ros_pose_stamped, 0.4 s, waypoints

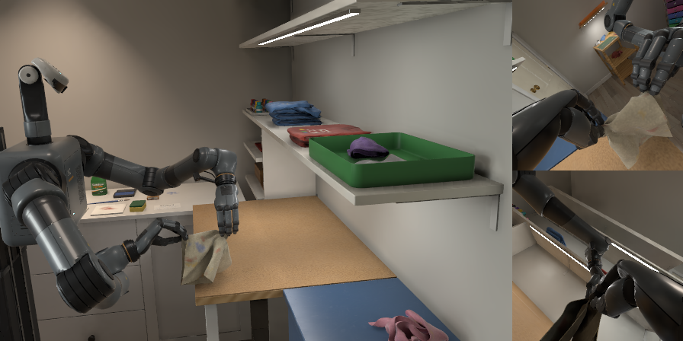R 408 -24 983, 92 20 -35, 31 19 93, 0, tips 16 42 123, 24 51 125, 6 51 125, -13 48 121. L 536 -23 987, 0 -5 -100, 3 100 -5, 0, tips 18 -45 121, 25 -60 123, 6 -53 126, -13 -53 121. Base. Camera 420 -1340 1463, 16 96 -22, 98 -17 -4
right_pose: {position: {x: 0.4081, y: -0.0242, z: 0.9831}, orientation: {x: 0.474, y: 0.670, z: 0.423, w: 0.384}}
right_gripper: {position: 0.0000}
right_thumb: {thumb_x: 0.0158, thumb_y: 0.0419, thumb_z: 0.1233}
right_index: {index_x: 0.0238, index_y: 0.0506, index_z: 0.1248}
right_middle: {middle_x: 0.0056, middle_y: 0.0510, middle_z: 0.1254}
right_ring: {ring_x: -0.0126, ring_y: 0.0478, ring_z: 0.1214}
left_pose: {position: {x: 0.5356, y: -0.0228, z: 0.9871}, orientation: {x: 0.017, y: 0.999, z: -0.027, w: 0.002}}
left_gripper: {position: 0.0000}
left_thumb: {thumb_x: 0.0178, thumb_y: -0.0449, thumb_z: 0.1211}
left_index: {index_x: 0.0247, index_y: -0.0600, index_z: 0.1227}
left_middle: {middle_x: 0.0056, middle_y: -0.0530, middle_z: 0.1255}
left_ring: {ring_x: -0.0131, ring_y: -0.0526, ring_z: 0.1211}
base: {forward: 0.0000, left: 0.0000, turn_left: 0.000}

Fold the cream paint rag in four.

right_pose: {position: {x: 0.4057, y: -0.0117, z: 0.9547}, orientation: {x: 0.434, y: 0.712, z: 0.350, w: 0.428}}
right_thumb: {thumb_x: 0.0214, thumb_y: 0.0721, thumb_z: 0.1077}
right_index: {index_x: 0.0219, index_y: 0.0325, index_z: 0.1162}
right_middle: {middle_x: 0.0056, middle_y: 0.0393, middle_z: 0.1195}
right_ring: {ring_x: -0.0131, ring_y: 0.0475, ring_z: 0.1213}
left_pose: {position: {x: 0.5351, y: -0.0098, z: 0.9574}, orientation: {x: 0.016, y: 0.996, z: -0.090, w: 0.000}}
left_thumb: {thumb_x: 0.0211, thumb_y: -0.0669, thumb_z: 0.1089}
left_index: {index_x: 0.0243, index_y: -0.0498, index_z: 0.1185}
left_middle: {middle_x: 0.0056, middle_y: -0.0412, middle_z: 0.1195}
left_ring: {ring_x: -0.0129, ring_y: -0.0530, ring_z: 0.1211}
base: {forward: -0.0002, left: 0.0000, turn_left: 0.000}
